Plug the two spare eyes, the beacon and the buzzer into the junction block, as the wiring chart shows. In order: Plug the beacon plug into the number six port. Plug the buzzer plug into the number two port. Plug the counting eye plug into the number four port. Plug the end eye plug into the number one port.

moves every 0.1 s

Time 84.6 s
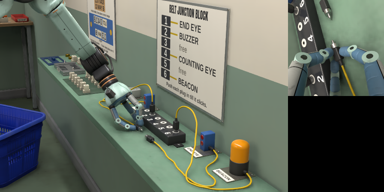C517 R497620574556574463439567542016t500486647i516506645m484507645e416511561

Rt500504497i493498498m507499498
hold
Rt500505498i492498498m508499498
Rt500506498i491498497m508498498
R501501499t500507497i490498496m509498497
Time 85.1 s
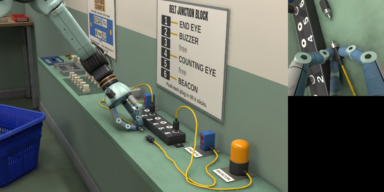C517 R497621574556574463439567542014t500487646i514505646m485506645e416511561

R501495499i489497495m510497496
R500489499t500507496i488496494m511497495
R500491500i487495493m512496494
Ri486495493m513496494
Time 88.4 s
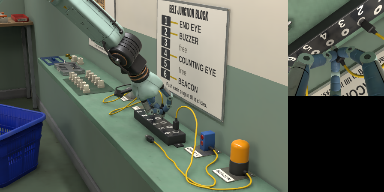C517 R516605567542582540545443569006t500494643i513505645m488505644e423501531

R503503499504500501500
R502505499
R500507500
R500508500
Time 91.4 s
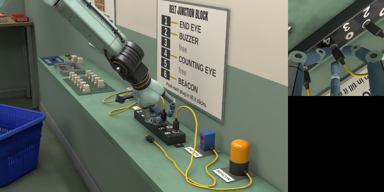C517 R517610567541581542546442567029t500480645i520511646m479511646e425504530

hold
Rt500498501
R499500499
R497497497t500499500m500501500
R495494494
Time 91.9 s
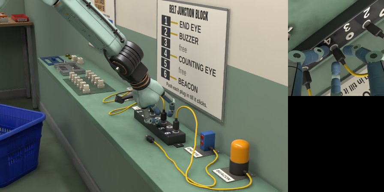C517 R516609566541581542546442567031t500477646i521512646m479511647e425503530

R491491490501502502500
R488489486503506505500
R491492486506512509500
R494498488508516513500
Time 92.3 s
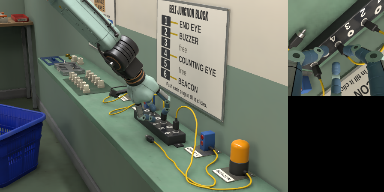C517 R512605561539581543556442559032t500476646i520512646m479512647e422499527

R497500489509520516500
R498500488510523517500
R497501488511523518500
R497501488511523519500
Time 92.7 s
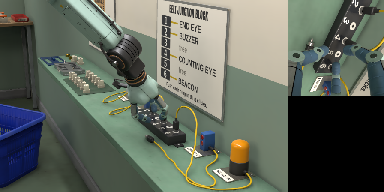C517 R510606556532584544584454527032t500476646i520512646m479512647e423499524

R498500488510524519500
R497501489509523519500
R497500489509523519500
R497500489509524520500
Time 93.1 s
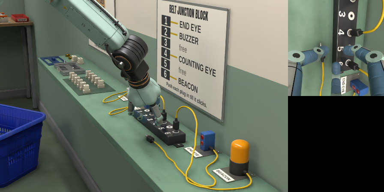C517 R509606551523585547597479489032t500476646i520512646m479512647e424501521

R498499489509524519500
R498500489508523519500
R498500489508523520500
R499500489508523520500
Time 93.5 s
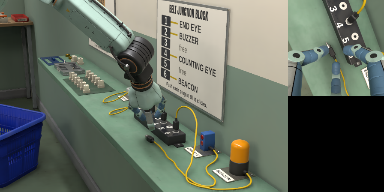C517 R508605547516585550590507458032t500476646i520512646m479512647e427504517

R499499490508523520500
R498499490508524520500
R499499489508524520500
R499499489508523520500
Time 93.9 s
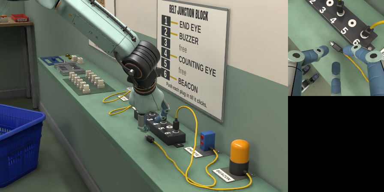C517 R507605542509582557558542430032t500476646i520512646m479512647e429507513

R499499489508523521500
R499499490507522520500
R499499491506520518500
R499499492506517516500
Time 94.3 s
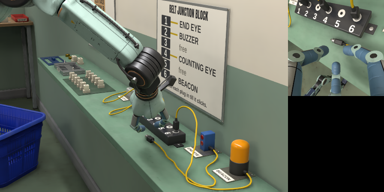C517 R506604538505577563517562423032t500476646i520512646m479512647e431510509

R500499493505513513500
R500500495503510509500
R500500498502506505500
hold
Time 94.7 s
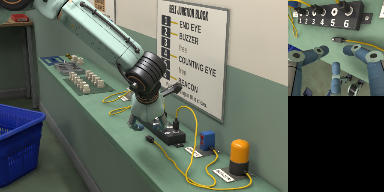C517 R506604536504574567496567426032t500476646i520512646m479512647e432512507

hold
R501507506
R502513513499499500500
R503516517
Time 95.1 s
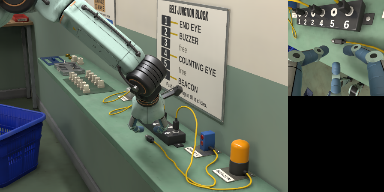C517 R507607538503574567496567426032t500476646i520512646m479512647e433513508

R503518518500499499500
R503519518500499499500
R502518517
R501517513
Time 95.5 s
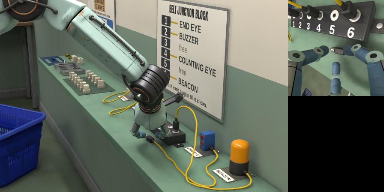C517 R508614545503575567497567425032t500476646i520512646m479512647e436518512

R501513509
R501509505
R500506502
R500503501
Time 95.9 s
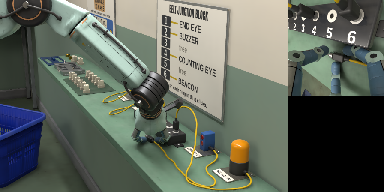C517 R508619549503575567497567426031t500476646i520511646m479511646e437521513

Ri501501500
hold
Ri501502501
Rt500504500i497499501m504499501
R500503500
R500504500t500504500i496499500m504499500
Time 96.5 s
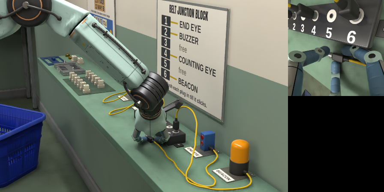C517 R508619549503575567497567425025t500479646i518509646m482509646e437521513

R500504500t500504500i496499500m505499500
R500504500t500504500i496500500m505500500
R500504500t500504501i500503501m500503501
Rt500504501
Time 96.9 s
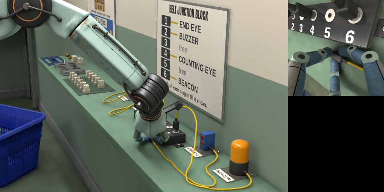C517 R509620549503574567497567426016t500484647i515506646m485505646e437522513

Rt500505500i501504501
Rt500503498i496501499m505501499
Rt500506496i491497496m510497496
Rt500505497i492498497m509498497
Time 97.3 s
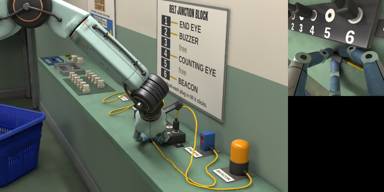C517 R509620549503574567497567426014t500486646i514505645m486505646e438522513

Ri492498497
R499501500t500506497i491498497m509498496
R500495500t500507496i490497496m510497495
R500489500t500508496i489497495m511497495
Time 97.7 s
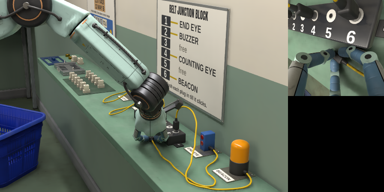C517 R509619549503574567497567426010t500490644i513505645m486505645e437521513

R500490500t500504498i488496494m513496494
Ri487496493m515495492
Rt500503499i486495493m516495492
hold
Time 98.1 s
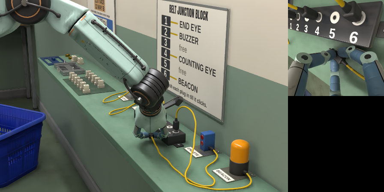C517 R509617549503575567497567425009t500491644i513505645m487505645e437520513

R499499500500499500500t500505498i484495492m518494491
R498493502499496499500i483495490m519494489
R496488506497492497500t500506497i482494490m520493489
R495486511495486495500t500506497i481494489m521493488
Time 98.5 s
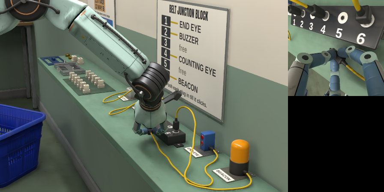C517 R507614550501576565503565424008t500492644i513505645m487504645e436518514

R495487517494481493500t500507496i480493488m522492486
R497488522492477490500i479493487m523492485
R498488527490474488500t500508495i478493486m524492484
R498488530487474488500i477492486m525491484
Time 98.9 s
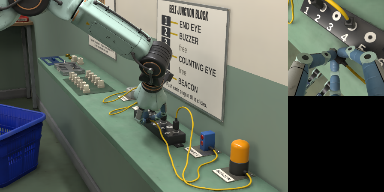C517 R505608560491585551543550425007t500492643i512505644m487504645e434516522

R497489531486476487500t500509496i476492485m526491483
R495490533485478485500t500509495i475492484m527491482
R494491533484479484500t500510495i474491483m528490481
R492493533483481482500t500510494i473491482m529490479
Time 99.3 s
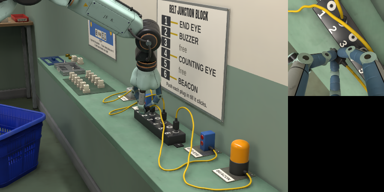C517 R503605574499596528575519437007t500493643i512505644m487504645e429510535

R490495532483482480500
R490496531483484479500t500514491i476488484m526488482
R492498530484485478500
R496501528486485477500
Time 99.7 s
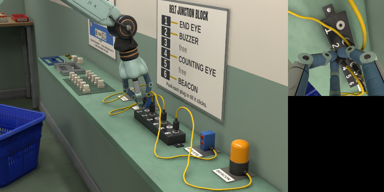C517 R500604587527596507588478458006t500493643i512504644m487504645e418502546

R500503526487484477500
R502504523490485480500
R503504519493487483500
R503504514495489487500
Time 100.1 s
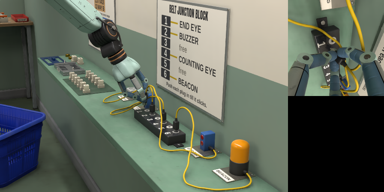C517 R502605595550586502585451479006t500494643i512504644m487504645e412501553

R502503509496492491500
R502501504498496495500
R501501501
hold
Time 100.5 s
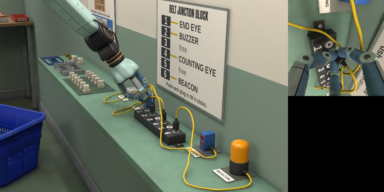C517 R503605598557582504582444487006t500494643i512504644m487504645e412501555

R500500500
R500500500
R502504500499500498500
R503508501498500497500
R502508501499500498500
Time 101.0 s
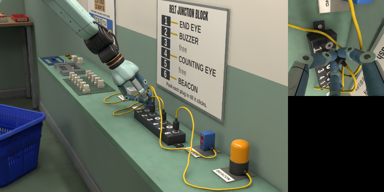C517 R503607598559581502580442488006t500494643i512504644m487504645e412503556

R500507501
R500508500
R500507500
R500505500
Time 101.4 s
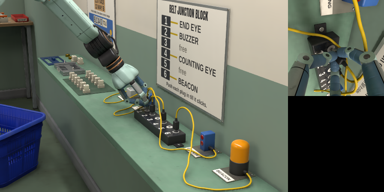C517 R503610598560580502580441488005t500494642i512503644m487505645e413504557

hold
hold
R501506500
R501509500
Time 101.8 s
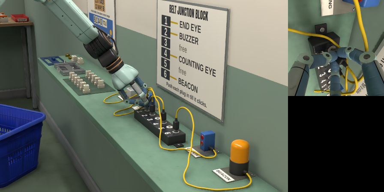C517 R503610598560580503580441488005t500495642i512503644m487505645e413504557

R501512500
R501513500
R502511500
hold
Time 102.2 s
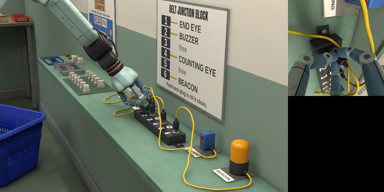C517 R503612598560580503579441488004t500496641i512503644m487506645e414505557

R502502500
R502497500
R501497500500500500500
hold
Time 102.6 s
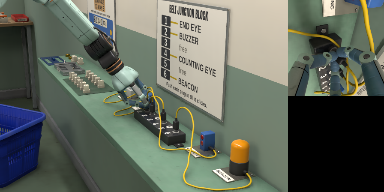C517 R503611598560580502580441488005t500495642i512502644m487505645e414505557

hold
Rt500512493
Rt500503497i485495491m517493489
Rt500486502i503505499m499503498
Rt500476504i515513502m486511501
Rt500473505i518514503m484513502
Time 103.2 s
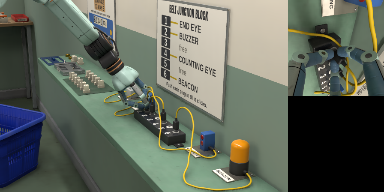C517 R503611598560580503580441488019t500482644i516506644m484507645e414505557

Rt500484503i517514503m485511502
Rt500488502i513510501m493505501
Rt500488502i509508500
Rt500487502
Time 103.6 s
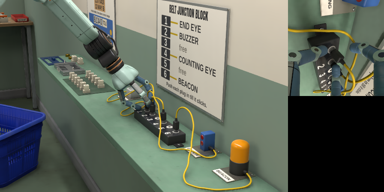C517 R503610598560580503579441488048t500474644i532520646m473516646e413504557

Rt500486503i503502500m497502500
Rt500485504i502500501m496502501
Rt500485504i500498501
R499504500t500484504i499498501
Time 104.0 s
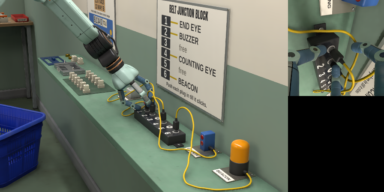C517 R503610598560580503579440488050t500472645i533520647m472516646e413504557

R498501500t500483504i499497501m497503501
R498497500t500482504i499497500m497503501
R497492499t500483503i499498500
R496486499i498499500m500501500
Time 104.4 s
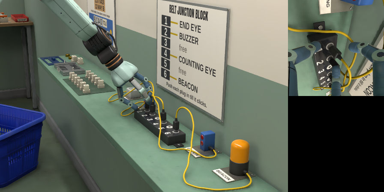C517 R502606598560580503580441488060t500457648i531517647m469518647e412502556

R492477500t500493501i498499500m502499500
R486471500t500508499m502498499
R476471499t500512499i499500500
R468474498t500511499
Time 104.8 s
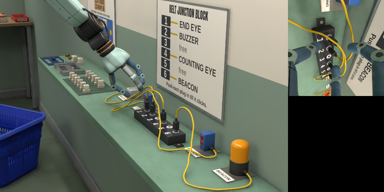C517 R494594598560580503580441488053t500463648i529516647m471517646e405494553

R468479499t500506499
R472484499
R478489499
R485492499
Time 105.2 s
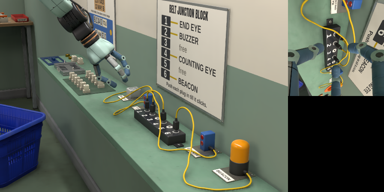C517 R483588597560580503579441488050t500467647i529516647m471516646e396485549

R492496500
hold
hold
hold
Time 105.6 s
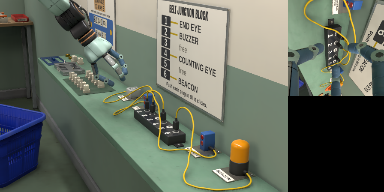C517 R482587597560580503580441488050t500467647i529516647m471516646e395484548

hold
hold
hold
hold
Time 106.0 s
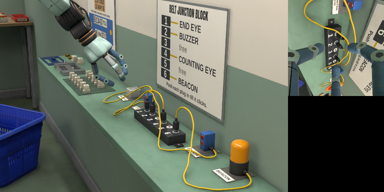C517 R482587597560580503580441488050t500467647i529516647m471516646e395484548

hold
hold
hold
hold
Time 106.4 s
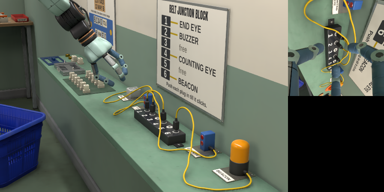C517 R482587597560580503580441488050t500467647i529516647m471516646e395484548

done
